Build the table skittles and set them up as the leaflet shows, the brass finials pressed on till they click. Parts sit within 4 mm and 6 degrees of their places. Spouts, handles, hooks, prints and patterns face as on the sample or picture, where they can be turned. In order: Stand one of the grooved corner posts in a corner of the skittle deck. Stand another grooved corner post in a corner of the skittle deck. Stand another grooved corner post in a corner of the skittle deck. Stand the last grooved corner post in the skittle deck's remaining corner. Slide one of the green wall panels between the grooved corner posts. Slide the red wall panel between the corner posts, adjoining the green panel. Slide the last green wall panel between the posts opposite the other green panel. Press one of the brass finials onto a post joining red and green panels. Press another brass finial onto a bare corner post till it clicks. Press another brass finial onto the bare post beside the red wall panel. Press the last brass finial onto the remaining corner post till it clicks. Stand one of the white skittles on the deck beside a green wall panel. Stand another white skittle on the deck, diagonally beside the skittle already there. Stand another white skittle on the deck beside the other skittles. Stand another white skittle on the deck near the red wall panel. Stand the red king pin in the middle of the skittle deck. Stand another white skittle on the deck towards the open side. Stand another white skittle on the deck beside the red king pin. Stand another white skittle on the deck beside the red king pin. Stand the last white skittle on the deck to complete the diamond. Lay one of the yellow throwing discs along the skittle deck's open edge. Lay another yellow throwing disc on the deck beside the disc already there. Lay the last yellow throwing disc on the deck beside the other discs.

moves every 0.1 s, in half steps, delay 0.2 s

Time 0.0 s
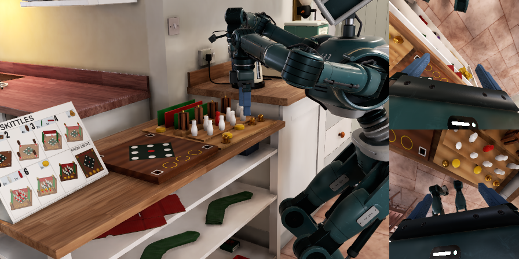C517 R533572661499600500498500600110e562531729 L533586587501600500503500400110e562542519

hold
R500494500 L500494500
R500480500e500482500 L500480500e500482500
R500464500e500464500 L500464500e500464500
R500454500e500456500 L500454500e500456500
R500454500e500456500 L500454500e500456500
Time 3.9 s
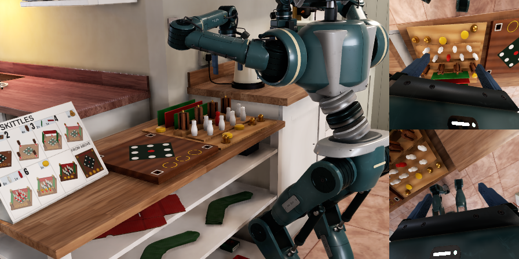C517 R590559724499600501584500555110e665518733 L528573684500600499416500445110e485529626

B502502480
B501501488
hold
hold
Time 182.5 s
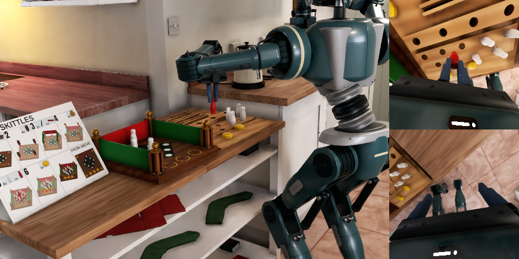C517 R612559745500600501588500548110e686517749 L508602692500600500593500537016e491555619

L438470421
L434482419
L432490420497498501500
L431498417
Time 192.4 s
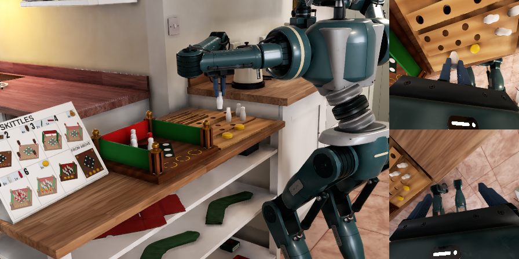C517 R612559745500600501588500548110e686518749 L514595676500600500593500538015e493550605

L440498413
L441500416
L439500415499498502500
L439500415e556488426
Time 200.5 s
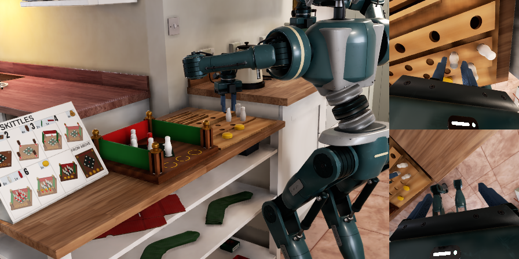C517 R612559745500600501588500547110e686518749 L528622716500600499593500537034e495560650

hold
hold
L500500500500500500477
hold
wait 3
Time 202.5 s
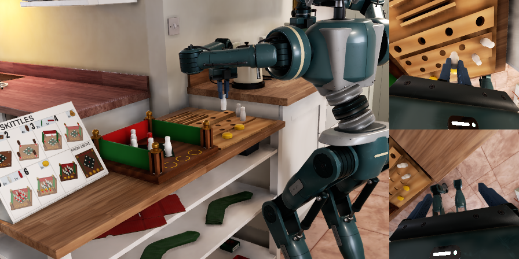C517 R612559745500600501588500548110e686518749 L521604710500600500593500537016e492553641

L429476427500498500500e497482412
L427488426
L426494425
L426498425
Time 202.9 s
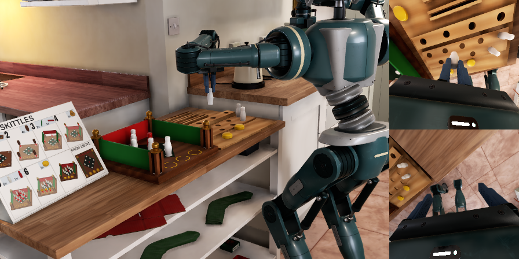C517 R612559745500600501588500548110e686518749 L507595694500600500592500538016e491549622

L426500425499498502500
L426500425
L424500424500498500500
L426500425
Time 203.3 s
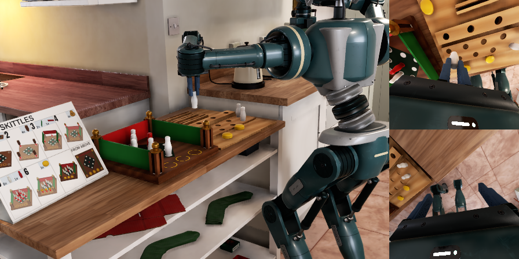C517 R612559745500600501588500548110e686517749 L488594675500600500592500539016e495548599

L426502425
L426504425499498502500
L426508425
L426514428
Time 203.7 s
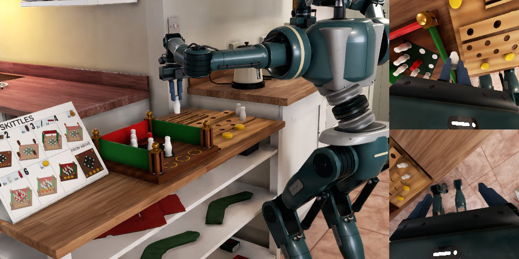C517 R612559745500600501588500548110e686517749 L472595658501600500592500540016e500547588

L432526431500498500500
L436540439
L453542453
L474536473
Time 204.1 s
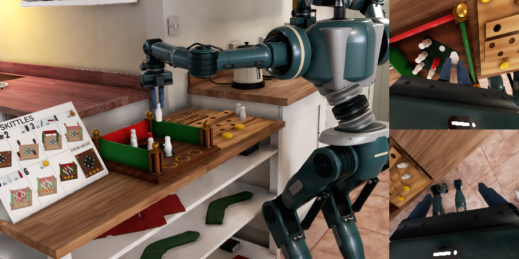C517 R612559745500600501588500548110e686517749 L458598644501600500591500541016e502546584

L488522488e498506499
L497510498e498506499
Le500504500
hold
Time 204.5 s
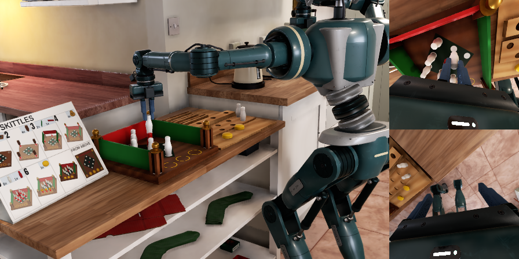C517 R612559745500600501588500547110e686518749 L451606637500600500591500541016e503547583

hold
hold
L500518500
L500538500
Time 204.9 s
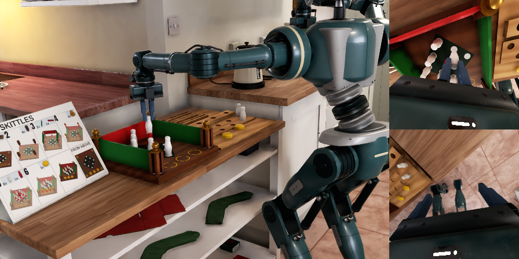C517 R612559745500600501588500548110e686518749 L451606637500600500591500541016e503547583

L500548500
L499544502
L499534502
L500522500
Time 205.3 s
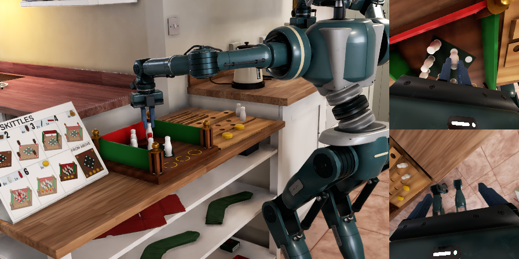C517 R612559745500600501588500548110e686518749 L451614637500600500591500541016e502547584

L500510500
hold
hold
L500500500500500500519
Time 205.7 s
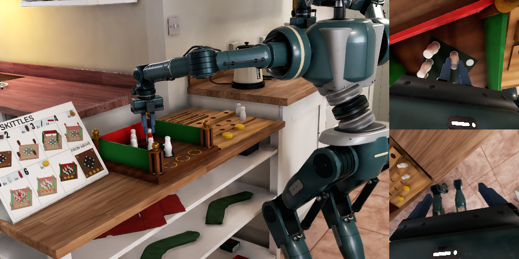C517 R612559745500600501588500548110e686518749 L451618637500600500591500541016e502547585

hold
hold
hold
hold
hold
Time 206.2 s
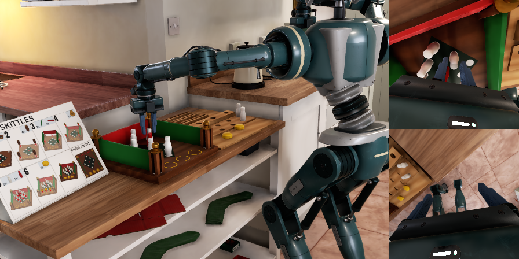C517 R612559745500600501588500548110e686518749 L451618637500600500591500541035e502547585

hold
L501492498
L501484498
L500472500
L501466503
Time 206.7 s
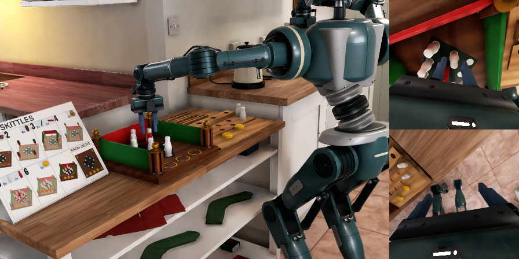C517 R612559745500600501588500548110e686518749 L451616637500600500591500541035e502547584

L509472508
L522480518
L544484536
L563486554
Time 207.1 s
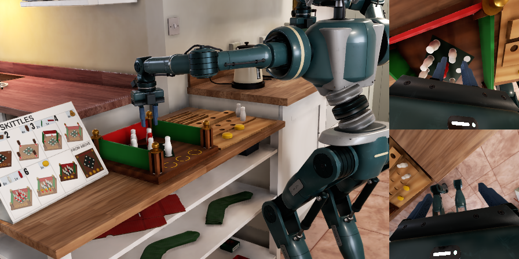C517 R612559745500600501588500547110e686518749 L453610639500600500591500541035e503547583

L576488564
L579492566500502500500
L581496567
L583498568
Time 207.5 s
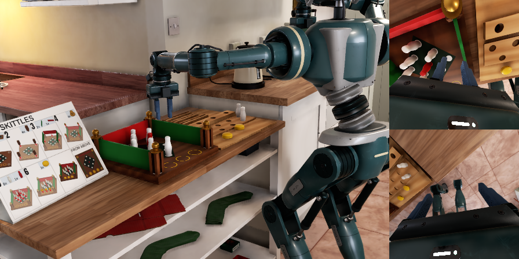C517 R612559745500600501588500547110e686518749 L469608653500600500591500540035e502547585

L583498568498502499500
L581500567
L580500569501502498500
Re500498500 L582500570e477504563
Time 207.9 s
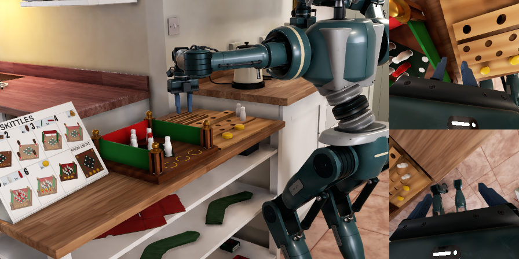C517 R612559745500600501588500548110e686518749 L485607666500600499592501539035e498548591

L582500570
L580498569500502500500
L581502567
L581500567
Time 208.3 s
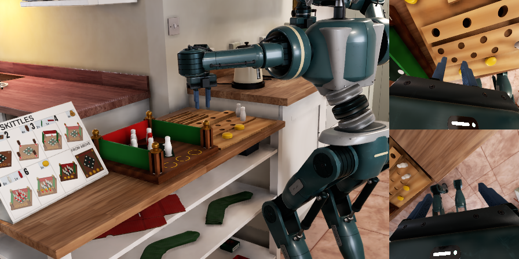C517 R612559745500600501588500548110e686517749 L503607682500600499592500539035e493549605

L581500567
L583502568501502498500e503506600
L583504568e509502598
L580504569
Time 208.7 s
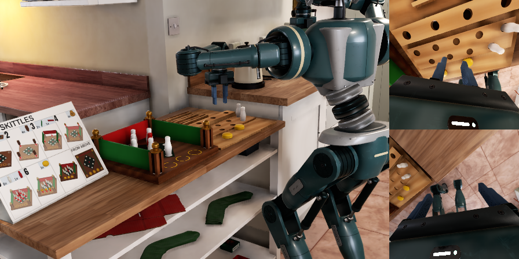C517 R612559745500600501588500548110e686517749 L523608699500600499593500537035e491552631

L578506565500502500500
L570510558
L552514542
L529512526
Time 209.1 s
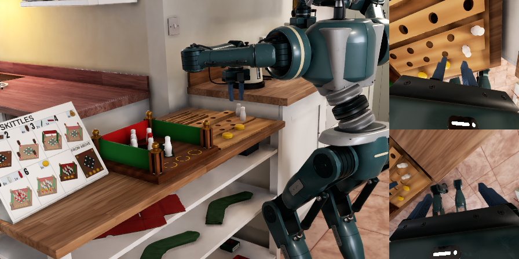C517 R612559745500600501588500548110e686517749 L538609712500600499593500536035e494553648

L512506512
hold
hold
L500500500
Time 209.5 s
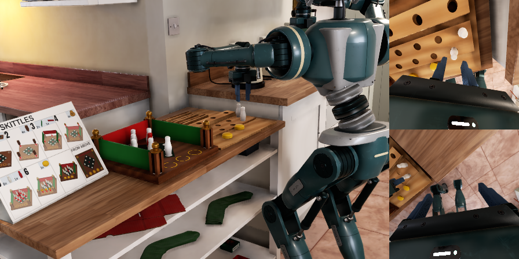C517 R612559745500600501588500548110e686517749 L544611717500600499593500536035e498555658

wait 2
L501520498
L499538497
L498542499
L499538502
L500530500
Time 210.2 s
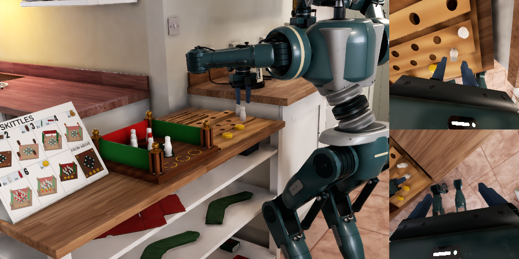C517 R612559745500600501588500548110e686518749 L544615716500600499593500536035e498557657

L500520500
L500512500
hold
hold
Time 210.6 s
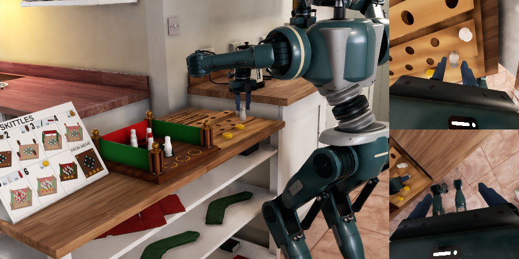C517 R612559745500600501588500547110e686518749 L544622716500600499593500536035e498560657

hold
L500498500500500500477
hold
hold
hold
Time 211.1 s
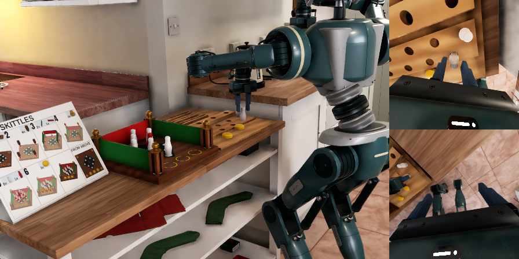C517 R612559745500600501588500548110e686518749 L544622716500600499593500536029e498560657

hold
hold
L500496500500500500494
L500490500
L500478500
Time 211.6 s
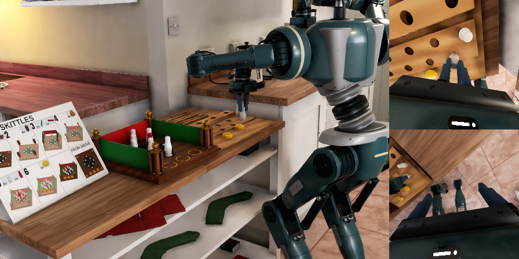C517 R612559745500600501588500548110e686518749 L544622716500600499593500536016e498560657

L500468500
L496466495
L488470486
L475468471
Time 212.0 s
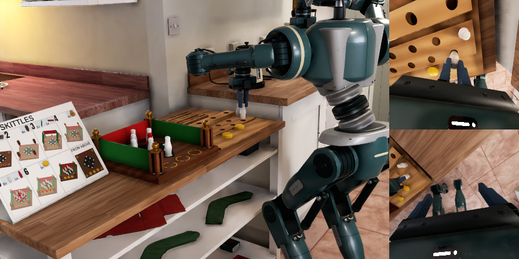C517 R612559745500600501588500548110e686517749 L543616716500600499593500536016e498557657

L460458453
L448450439
L440450429500498500500e475468408
L436454424
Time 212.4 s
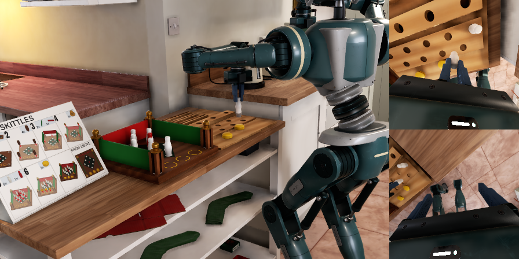C517 R612559745500600501588500548110e686518749 L537608708500600500593500536016e495555649

L435462422
L433468421498498499500
L432474420
L432480420499498502500
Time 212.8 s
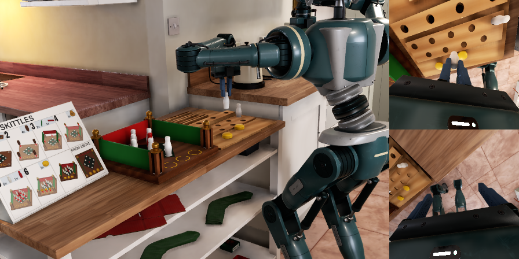C517 R612559745500600501588500548110e686517749 L521598689501600500593499538016e491549621

L430486419
L430492419
L430496419498498499500
L430500419
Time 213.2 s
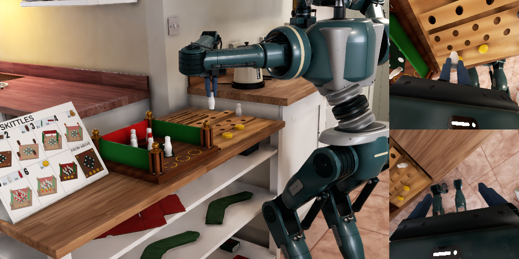C517 R612559745500600501588500548110e686517749 L506594671500600500592500539016e496547597

L430502419
L430504419e542500430
L428508418499498502500e541504438
L430514419e540502449
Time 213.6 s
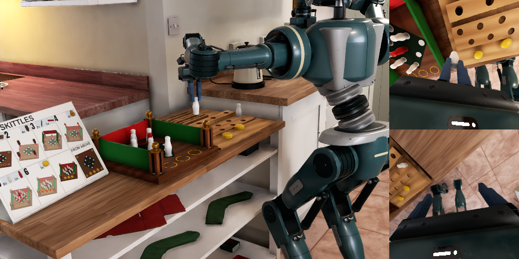C517 R612559745500600501588500547110e686518749 L490595652501600499592499539016e505547580

L432520420e535500458
L435528422500498500500
L440536429
L451536445
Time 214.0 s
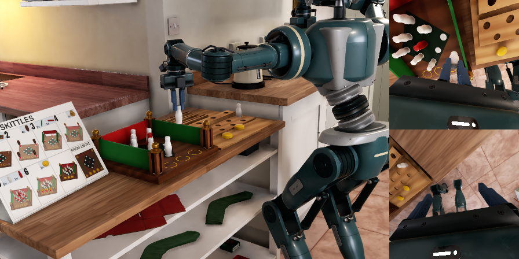C517 R612559745500600501588500548110e686517749 L475599634501600500591499541016e513547570

L468530464499500502500
L483518481
hold
hold
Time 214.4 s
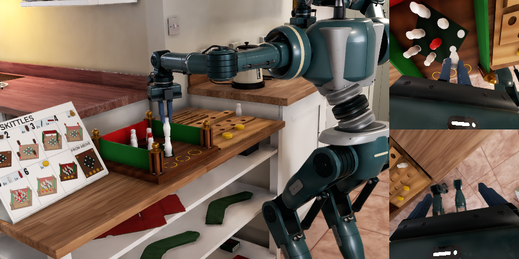C517 R612559745500600501588500548110e686517749 L468605625501600499591500541016e515546568

L501500503
hold
L500500500
hold
hold
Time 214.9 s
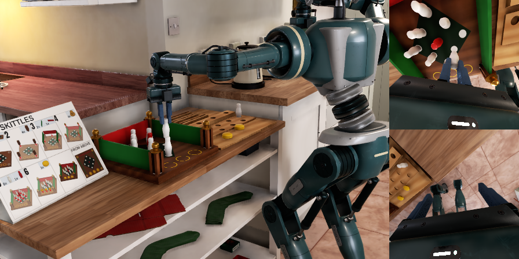C517 R612559745500600501588500547110e686517749 L468606625500600499591500541016e516546568

L499520502
L499540502
L500546500
L502544501e496506502
L502534501
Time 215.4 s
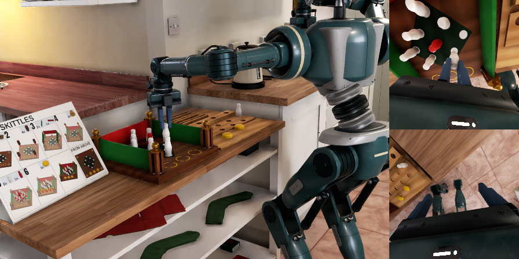C517 R612559745500600501588500548110e686517749 L468613625501600499591500541016e515546569

L499522502
L500510500
hold
hold
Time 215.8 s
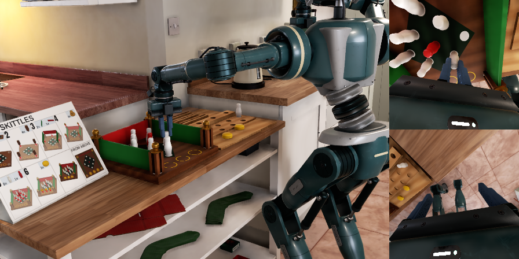C517 R612559745500600501588500548110e686517749 L468618625500600499591500541016e514546569

L500502500500500500519
hold
hold
hold
hold
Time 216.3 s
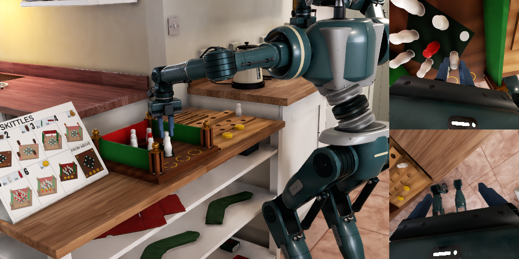C517 R612559745500600501588500548110e686517749 L468618625500600499591500541033e514546569

hold
L500496500
L500488500
L500478500
L500468500
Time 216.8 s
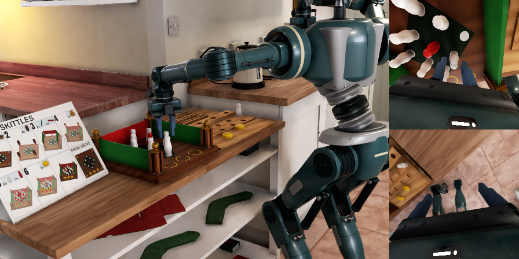C517 R612559745500600501588500548110e686517749 L468617625500600499591500541035e514546569

L504468505
L511476513
L523484532
L537486555
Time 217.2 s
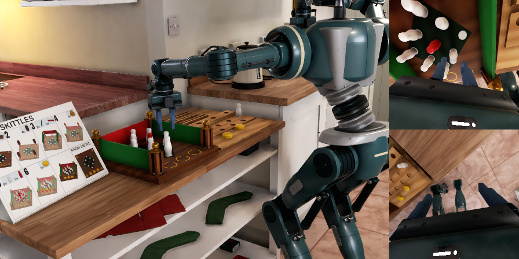C517 R612559745500600501588500548110e686517749 L469611627500600499591500541035e515546569

L550488572e474510524
L555490579500502500500
L558494583
L559496584
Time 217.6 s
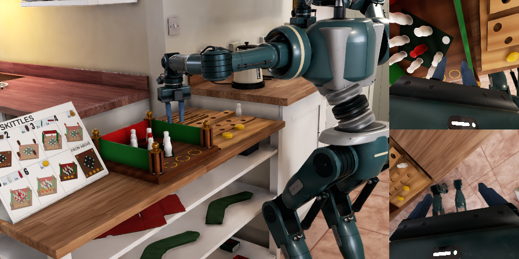C517 R612559745500600501588500548110e686517749 L479608642500600499591500541035e510547574

L559496584
L559498584501502498500
L559500584
L558500586
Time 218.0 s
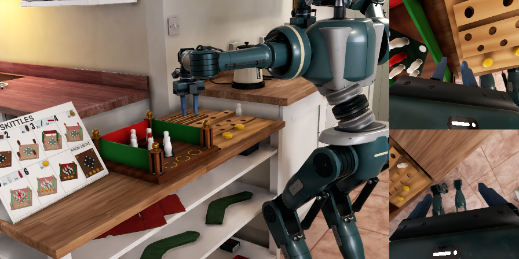C517 R612559745500600501588500548110e686517749 L490607658500600499592500540035e503547583

L559500584500502500500
L559500584
L559500584
L559500584e483502599
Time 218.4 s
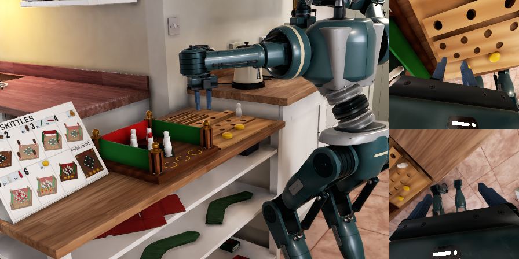C517 R612559745500600501588500548110e686517749 L505607679500600499592500539035e493549606

L558500583503502499500e492498600
L557498585
L559500584
L559502584500502500500
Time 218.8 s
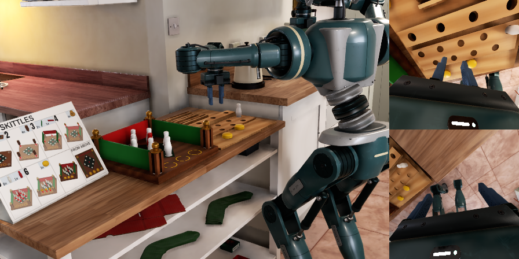C517 R612559745500600501588500547110e686517749 L516608696500600499593500538035e490549623

L559502584
L559502584
L557506580
L553510576
